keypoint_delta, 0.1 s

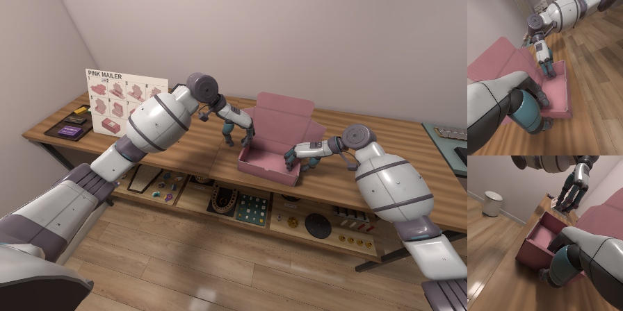R 260 608 461, -13 99 5, -93 -14 35, 17, tips 22 42 152, 29 79 154, 6 79 154. L 17 506 512, -2 100 -1, -100 -2 -10, 28, tips 22 -33 153, 30 -82 155, 6 -82 155. Base. Head 14 49. Camera 635, 0 75 66, 100 0 0

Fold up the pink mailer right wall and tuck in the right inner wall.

R505502534485498505515502490t501517494i499485495m500492497 L445493529516504489522496506t499501501i500500500m500500500 B500500500
